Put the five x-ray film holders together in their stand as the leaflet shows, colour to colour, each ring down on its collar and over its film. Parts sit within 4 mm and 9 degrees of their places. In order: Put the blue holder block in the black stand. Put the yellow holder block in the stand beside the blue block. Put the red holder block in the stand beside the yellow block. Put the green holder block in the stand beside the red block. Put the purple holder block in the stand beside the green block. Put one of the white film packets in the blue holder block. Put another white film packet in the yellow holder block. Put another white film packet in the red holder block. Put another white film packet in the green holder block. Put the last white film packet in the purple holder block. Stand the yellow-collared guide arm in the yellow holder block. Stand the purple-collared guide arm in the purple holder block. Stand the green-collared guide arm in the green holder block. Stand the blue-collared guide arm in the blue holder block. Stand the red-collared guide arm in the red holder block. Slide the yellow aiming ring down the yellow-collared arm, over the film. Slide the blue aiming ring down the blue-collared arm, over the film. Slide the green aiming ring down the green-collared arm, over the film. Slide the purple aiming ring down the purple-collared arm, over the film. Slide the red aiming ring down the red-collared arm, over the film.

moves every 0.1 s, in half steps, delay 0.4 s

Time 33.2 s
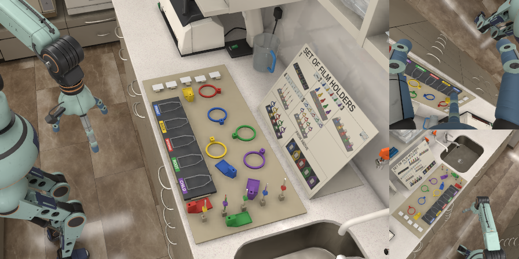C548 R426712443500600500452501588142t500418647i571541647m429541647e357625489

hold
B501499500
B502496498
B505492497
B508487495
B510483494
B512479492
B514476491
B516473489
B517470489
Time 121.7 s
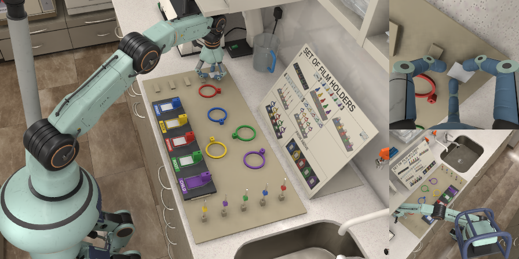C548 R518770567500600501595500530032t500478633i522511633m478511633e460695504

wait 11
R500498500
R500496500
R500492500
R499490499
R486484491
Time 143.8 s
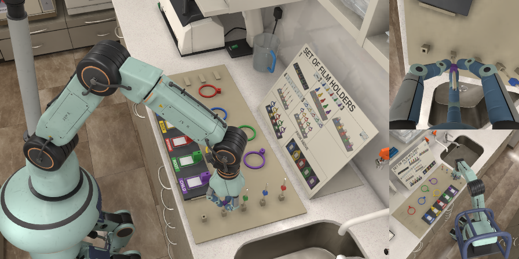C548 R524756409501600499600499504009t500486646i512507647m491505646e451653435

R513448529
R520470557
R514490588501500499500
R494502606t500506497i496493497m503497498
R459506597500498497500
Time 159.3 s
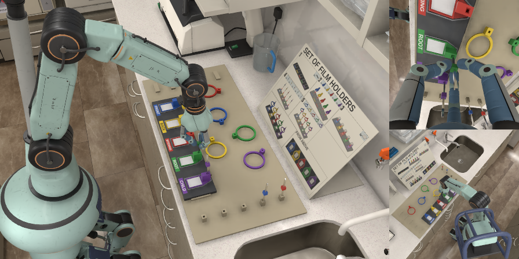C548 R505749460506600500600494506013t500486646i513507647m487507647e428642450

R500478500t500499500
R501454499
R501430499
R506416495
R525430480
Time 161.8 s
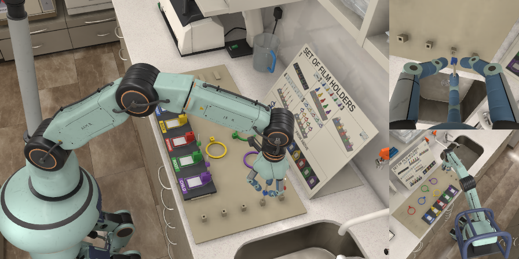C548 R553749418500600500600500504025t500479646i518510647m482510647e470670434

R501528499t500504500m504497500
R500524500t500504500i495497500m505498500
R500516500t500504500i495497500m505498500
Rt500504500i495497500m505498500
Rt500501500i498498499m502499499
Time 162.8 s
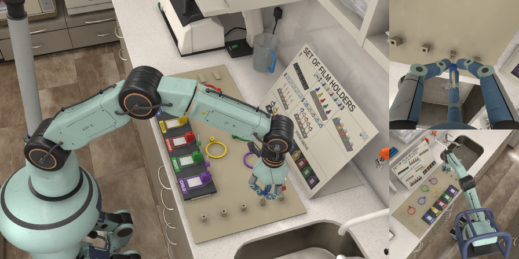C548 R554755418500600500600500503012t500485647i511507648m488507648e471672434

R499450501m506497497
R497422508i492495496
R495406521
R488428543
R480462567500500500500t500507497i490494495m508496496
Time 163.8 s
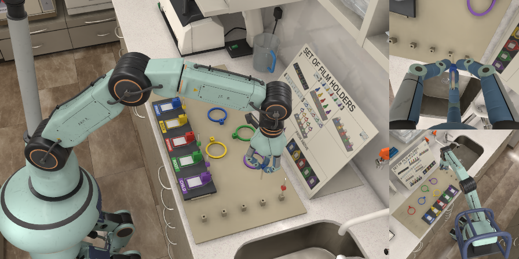C548 R550735429500600500600500503010t500486646i511506647m489506646e466665438

R440506615t500508496i489493493
R436506614
R433506611
R429506609500500500500
R425506607
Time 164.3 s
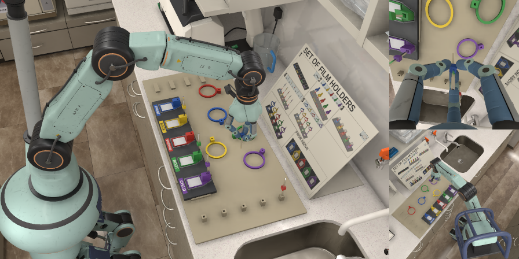C548 R537737461501600500600499503010t500486646i511506647m489506646e454655451

R421506603
R418506600
R414506599
R411506593
R412506587501500499500
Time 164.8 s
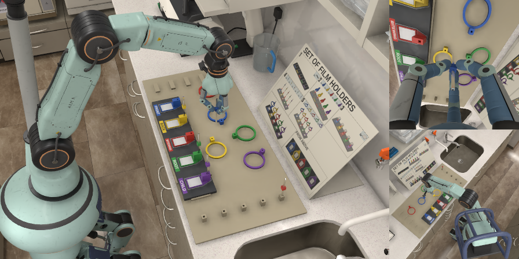C548 R518739491502600499600498503010t500486646i511506646m489506646e442649459

R416506580
R433508560
R455510539
R479506519
Rt500505498i493494496m506497497
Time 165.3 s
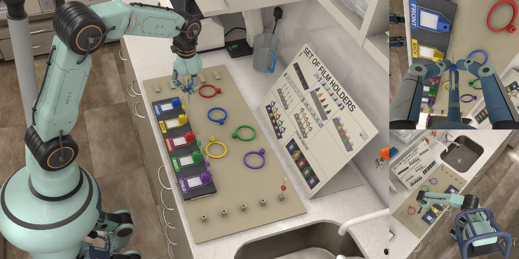C548 R495740516503600500600497503010t500486646i511506646m489506646e433646463

hold
R500500500
R500502500501500501500
R500506500
R501508499500502503500
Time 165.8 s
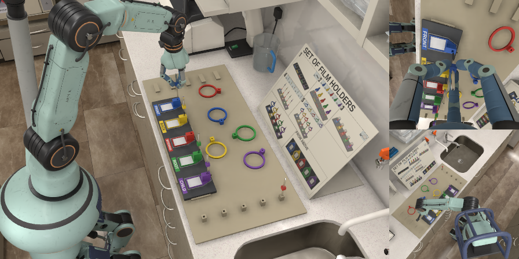C548 R486742524503600500600497503010t500486646i511506646m489506646e430645465

R501510499500502503500
R501512499
R500512500501500501500
R500510500
R501510501
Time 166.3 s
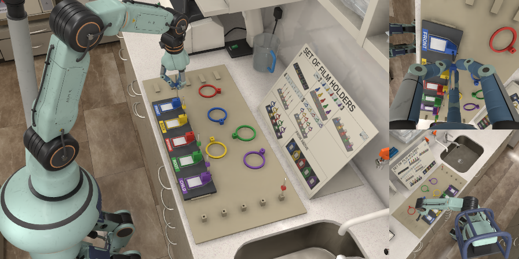C548 R487743523501600501600499502010t500485646i511506647m489506646e431645466

R501510501
R500512500
R500512500
R500512500
R500510500
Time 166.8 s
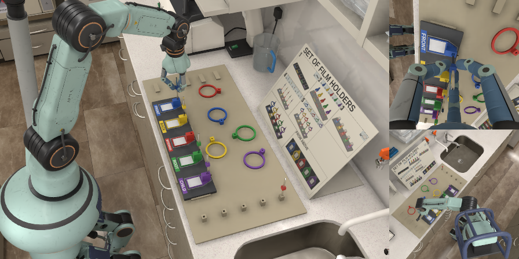C548 R487746524500600501600500502010t500485646i511506647m489506646e432646466

hold
R500502500
hold
hold
Rt500505498i494496497m504498498
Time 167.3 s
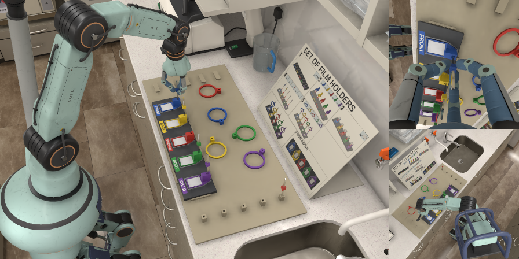C548 R487749524500600501600500502010t500485646i511506647m489506646e433647467

Rt500502499i498499499m501499499
Rt500499500i501501500m499501500
Rt500496500i503501500m497502500
Rt500495500i504502500m496502500
hold
Rt500499500i504502500m496502500
Rt500499500i503502500
R500496500t500499500m497502500
R500478500
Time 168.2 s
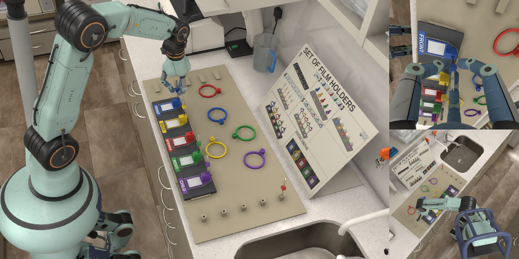C548 R487749524500600501600500502018t500481646i514508647m486508646e433647467

R500456500i501501500
R500432500
R500420494
R504430472
R508452447
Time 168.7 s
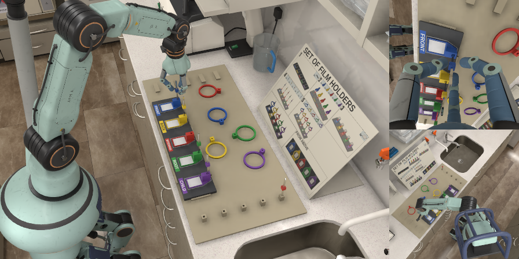C548 R487746524500600501600499502024t500480646i518510647m482510646e433646467

R513472417
R518488393
R524498382
R530502379
R537504384
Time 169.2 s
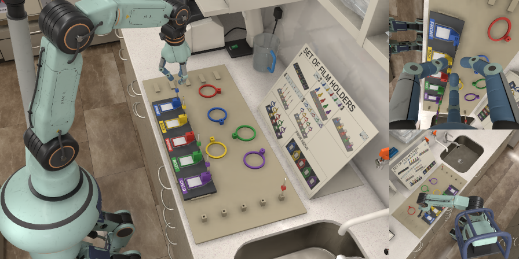C548 R487730518501600502600499502025t500480646i518510647m482510646e427642460

R544506388
R552506392
R559506393
R568508396497498500500
R573508400
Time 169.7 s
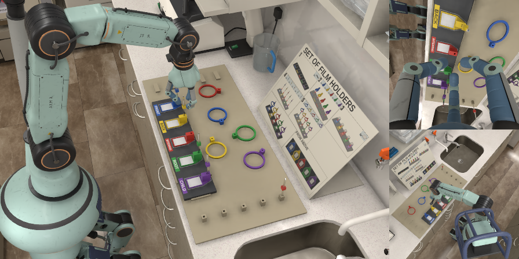C548 R496729484500600502600500502025t500480646i518510647m482510646e420639451

R580508407
R585506413
R594508419
R598508423
R605508430
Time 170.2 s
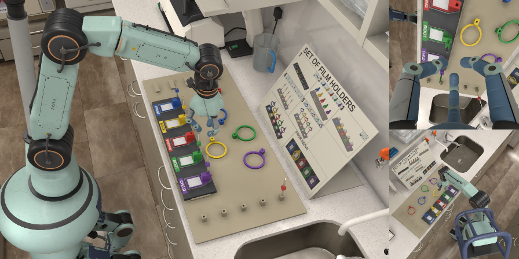C548 R511730458500600502600500503025t500480646i518510647m482510646e429642449

R607508436
R611510443
R611512449
R598518461499498499500
R585526471
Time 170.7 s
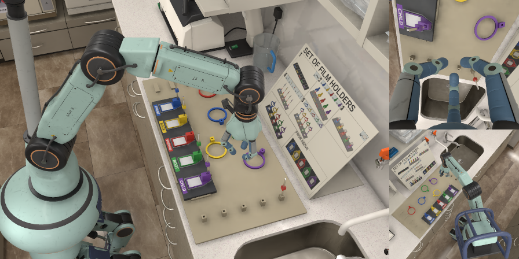C548 R535731437499600501600500503025t500480646i518510647m482510646e451653444

R570534479
R546552488
R524564494499500499500
R510558499
R503544500
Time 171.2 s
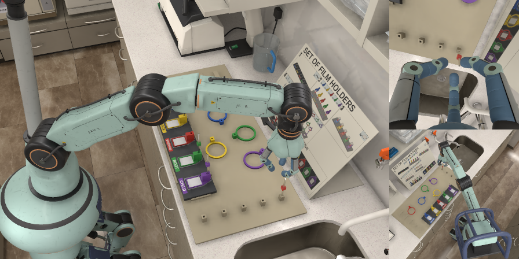C548 R562735425499600501600501504025t500480646i518510647m482510646e477680435

R501522501
hold
hold
R499514499t500502501i497499500m501499501
R497528497t500504501i495497500m504498501
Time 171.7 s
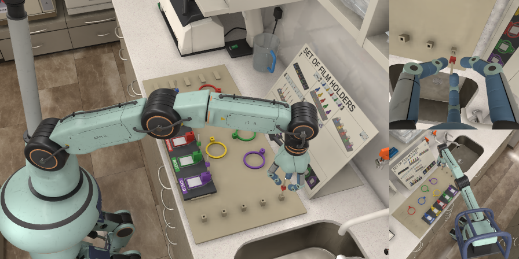C548 R568749422500600500600500504025t500480646i518510647m482510646e483691434

R497530497t500505500m504498500
R499524499t500506500i495497500m505497500
R500516500t500506500i495497500m505497500
R500508500t500505500i495497500m505497500
Ri499499499m501499499
